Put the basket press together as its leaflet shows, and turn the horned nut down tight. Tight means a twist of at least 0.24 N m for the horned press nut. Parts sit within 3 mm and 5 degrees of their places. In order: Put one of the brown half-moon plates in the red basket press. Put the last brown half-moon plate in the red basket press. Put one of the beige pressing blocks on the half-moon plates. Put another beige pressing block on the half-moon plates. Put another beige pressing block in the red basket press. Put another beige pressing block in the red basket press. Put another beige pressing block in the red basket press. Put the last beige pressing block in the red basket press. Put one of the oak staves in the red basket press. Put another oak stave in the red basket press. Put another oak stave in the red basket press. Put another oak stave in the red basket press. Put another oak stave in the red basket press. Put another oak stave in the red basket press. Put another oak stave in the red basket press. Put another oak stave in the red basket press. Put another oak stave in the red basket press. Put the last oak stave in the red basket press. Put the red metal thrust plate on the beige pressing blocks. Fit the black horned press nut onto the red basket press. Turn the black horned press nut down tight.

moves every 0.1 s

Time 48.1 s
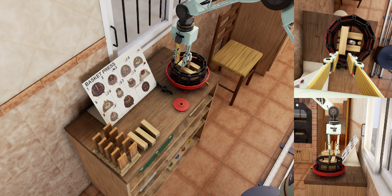C551 R546754521500600500576500435036e611603450

R476501449
R475502449499501500509
R475504450499501500500
R475507450499501500510
R475509449499501500500
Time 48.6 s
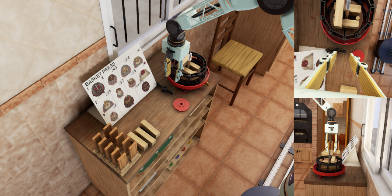C551 R533756495500600501575501434055e603598435

R476509449499501500514
R476511450498501501500
R475513450498501501518
R476514451
R476514450499501500522
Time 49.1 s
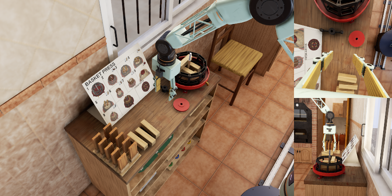C551 R520763468500600501574500432085e593597422

R476515451499502500500
R476516451499501501524
R476517451499501501500
R477518451499501501522
R477519453
